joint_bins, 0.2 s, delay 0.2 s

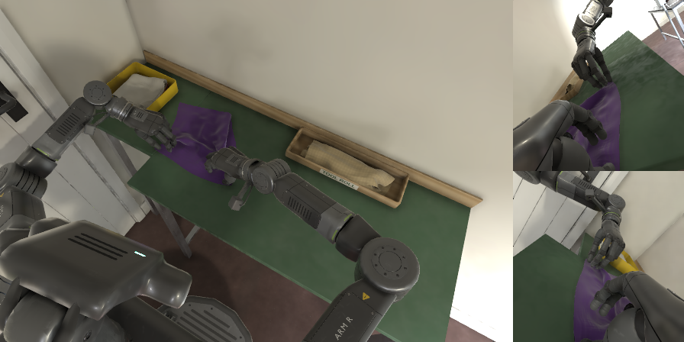R joints 103 19 -102 93 112 -22 -23, 493 135 32, 5 36 -93, 14 92 36, 37, tips 16 18 125, 23 70 125, 6 70 125, -10 40 66, -21 39 60. L joints 48 62 -24 84 119 -82 -69, 495 335 23, 8 -33 -94, -21 92 -34, 31, tips 16 -23 124, 23 -69 126, 6 -69 125, -10 -41 66, -21 -40 59. Torso joints 175. Base. Camera 146 -154 775, 47 23 -85, 49 -87 4

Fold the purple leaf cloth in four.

134 120 126 118 130 109 129 81 128 128 128 128 128 128 128 128 128 128 128 128 128 128 128 139 125 120 131 114 119 132 104 128 128 128 128 128 128 128 128 128 128 128 128 128 128 128 128 128 128 128
